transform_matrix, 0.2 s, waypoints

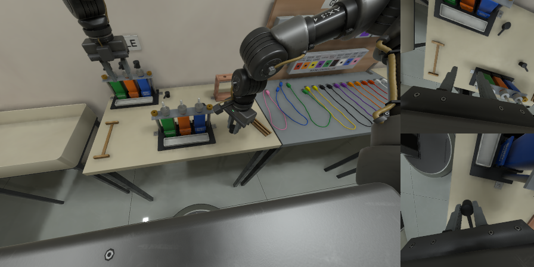R 431 -191 892, 0 0 -100, 90 43 0, 25. L 618 207 1037, 0 0 -100, 10 -100 0, 45. Base. Camera 122 -11 1315, 58 -9 -81, -15 -99 0
right matrix: -0.427 0.904 -0.001 0.431 0.904 0.427 0.003 -0.191 0.003 0.001 -1.000 0.892; gripper: 0.025
left matrix: 0.995 0.096 -0.002 0.618 0.096 -0.995 0.000 0.207 -0.002 0.000 -1.000 1.037; gripper: 0.045
base: 0.000 0.000 0.000

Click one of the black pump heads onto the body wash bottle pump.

right matrix: 0.040 0.999 0.001 0.448 0.999 -0.040 0.003 -0.166 0.003 0.001 -1.000 0.934; gripper: 0.017
left matrix: 0.995 0.096 -0.002 0.619 0.096 -0.995 0.000 0.207 -0.002 0.000 -1.000 1.036
